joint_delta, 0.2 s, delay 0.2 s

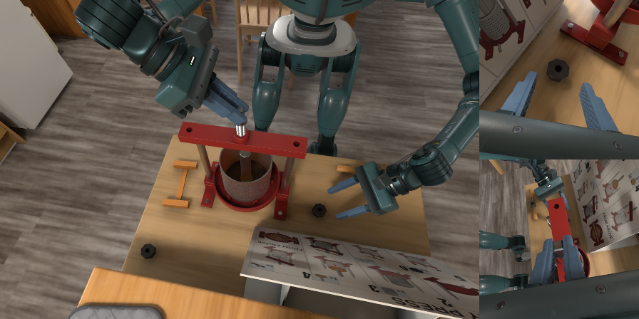R joints 75 30 -35 77 -81 102 -42, 532 -128 1140, 0 70 -71, 100 0 0, 12. L joints 42 40 -53 88 -93 53 -46, 525 106 829, 23 -70 -67, -95 -32 1, 57. Torso joints 383. Base. Camera 806 -61 1472, -49 -13 -86, -19 98 -4

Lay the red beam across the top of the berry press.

R471547486581535467529488 L500501500501500500500500 B500500500
